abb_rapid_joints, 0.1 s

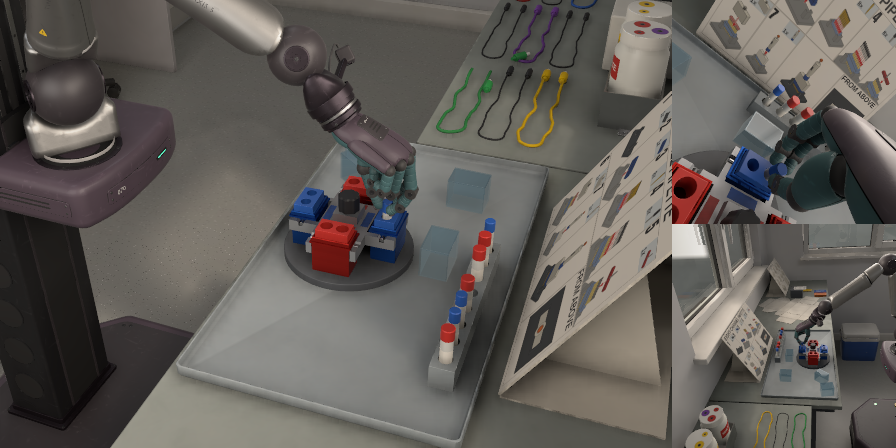R joints 38 24 41 106 -40 20 27, 583 -19 110, 4 -2 -100, 100 2 4, 6, tips 15 36 124, 23 58 125, 6 56 126, -10 43 56, -22 42 51. Torso joints 549. Base. Camera 882 -968 778, -30 76 -58, 93 36 -1
MoveAbsJ [37.6,24.0,40.7,105.8,-40.0,19.5,27.2], vmax, fine, tool0;
g_MoveTo 6.0;
Set_thumb [15.1,35.9,124.3];
Set_index [23.5,57.8,125.1];
Set_middle [5.5,55.9,125.6];
Set_ring [-10.1,42.8,56.1];
Set_little [-21.7,41.5,51.2];
Set_torso [548.9];
Set_base [0.0,0.0,0.0];

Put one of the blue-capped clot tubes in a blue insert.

MoveAbsJ [37.5,24.0,40.5,105.8,-40.1,19.5,27.3], vmax, fine, tool0;
g_MoveTo 0.0;
Set_thumb [15.1,44.9,121.3];
Set_index [23.5,54.8,124.1];
Set_middle [5.4,49.1,122.7];
Set_ring [-10.1,43.5,55.5];
Set_little [-21.1,40.9,51.9];
Set_base [0.0,0.1,0.0];
